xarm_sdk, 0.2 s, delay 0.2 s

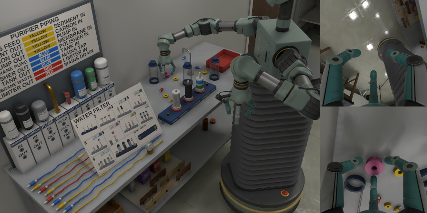R 584 -427 824, -1 0 -100, -62 79 0, 59, tips 0 -38 147, 33 19 147, -32 19 146. L 346 433 1122, 1 0 -100, 64 -77 1, 69, tips 0 43 147, 37 -21 147, -37 -21 147. Base. Camera 694 1498 2017, -2 -80 -60, -100 8 -6
right.set_servo_cartesian([583.6, -427.4, 824.3, 179.9, -0.5, -141.8])
right.set_gripper_position(355)
right.move_thumb(0.0, -37.6, 146.7)
right.move_index(32.8, 18.9, 146.6)
right.move_middle(-32.4, 19.1, 146.4)
left.set_servo_cartesian([346.0, 433.3, 1121.5, 179.7, -0.2, 40.0])
left.set_gripper_position(414)
left.move_thumb(0.0, 42.9, 146.5)
left.move_index(36.8, -21.4, 146.8)
left.move_middle(-36.7, -21.4, 146.8)
base.move(0.0, 0.0, 0.0)

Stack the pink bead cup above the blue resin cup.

right.set_servo_cartesian([583.4, -427.4, 820.8, 180.0, -0.4, -141.7])
right.set_gripper_position(301)
right.move_thumb(0.0, -29.6, 146.7)
right.move_index(25.8, 14.9, 146.6)
right.move_middle(-25.9, 15.1, 146.4)
left.set_servo_cartesian([345.7, 433.4, 1121.6, 179.6, -0.2, 40.0])
left.set_gripper_position(418)
left.move_thumb(0.0, 42.7, 147.0)
left.move_index(37.0, -21.6, 146.8)
left.move_middle(-37.0, -21.6, 146.8)
base.move(-0.1, -0.1, 0.0)
